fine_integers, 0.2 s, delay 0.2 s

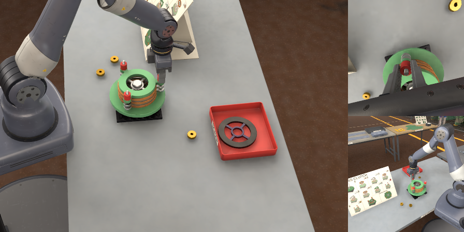R 493 7 926, 1 -1 -100, -30 -95 0, 21. Base. Camera -95 -1137 2277, 31 56 -77, 90 -44 5
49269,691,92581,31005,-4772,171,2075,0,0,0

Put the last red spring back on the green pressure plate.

49224,719,92541,30980,-4906,161,3400,-20,13,0
